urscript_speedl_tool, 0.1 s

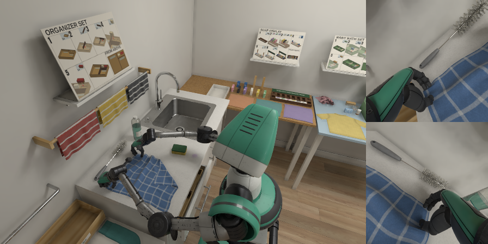R -283 1007 1007, -1 100 0, -90 -1 44, 30, tips 15 24 124, 23 69 125, 6 69 125, -10 40 66, -21 39 59. L -400 1007 762, -2 100 1, 90 3 -43, 20, tips 15 -30 123, 24 -65 125, 6 -65 125, -10 -41 64, -21 -39 58. Base. Camera 1164, 1 59 81, 100 -1 0

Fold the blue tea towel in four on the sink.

speedl(in_tool([0.000, 0.000, 0.000, 0.03, 0.01, 0.00]), a=5) # right
rq_move(175) # right
set_thumb([0.000, 0.000, 0.000]) # right
set_index([0.000, -0.011, 0.000]) # right
set_middle([0.000, -0.015, 0.002]) # right
set_ring([0.000, 0.000, 0.000]) # right
set_little([0.000, 0.000, 0.000]) # right
speedl(in_tool([0.000, 0.000, 0.000, 0.00, 0.00, 0.00]), a=5) # left
rq_move(193) # left
set_thumb([0.000, 0.000, 0.000]) # left
set_index([0.000, 0.000, 0.000]) # left
set_middle([0.000, 0.000, 0.000]) # left
set_ring([0.000, 0.000, 0.000]) # left
set_little([-0.005, -0.002, 0.010]) # left
set_base([0.000, 0.000, 0.00])
